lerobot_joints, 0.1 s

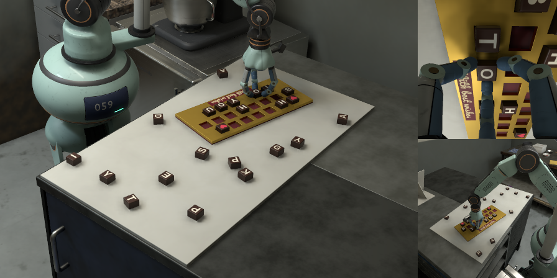R joints -43 35 100 -3 41 70, 376 359 957, 1 1 -100, 91 -41 0, 30, tips 0 -24 146, 20 11 146, -19 11 146. Torso joints 322. Base. Camera 1744 -713 1962, -69 46 -56, 54 84 3
{"j1.pos": -43.4, "j2.pos": 35.5, "j3.pos": 99.9, "j4.pos": -3.4, "j5.pos": 41.0, "j6.pos": 70.0, "grip.pos": 21, "thumb_x.pos": 0.0, "thumb_y.pos": -23.7, "thumb_z.pos": 146.4, "index_x.pos": 20.1, "index_y.pos": 11.4, "index_z.pos": 146.1, "middle_x.pos": -19.3, "middle_y.pos": 10.8, "middle_z.pos": 146.0, "t1.pos": 321.9, "forward.pos": 0.0, "left.pos": 0.0, "turn_left.pos": 0.0}

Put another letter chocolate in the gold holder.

{"j1.pos": -43.4, "j2.pos": 35.5, "j3.pos": 100.0, "j4.pos": -3.5, "j5.pos": 41.0, "j6.pos": 70.0, "grip.pos": 23, "thumb_x.pos": 0.0, "thumb_y.pos": -25.7, "thumb_z.pos": 146.4, "index_x.pos": 22.1, "index_y.pos": 12.9, "index_z.pos": 146.2, "middle_x.pos": -21.3, "middle_y.pos": 12.3, "middle_z.pos": 146.1, "t1.pos": 321.9, "forward.pos": 0.0, "left.pos": -0.1, "turn_left.pos": 0.0}
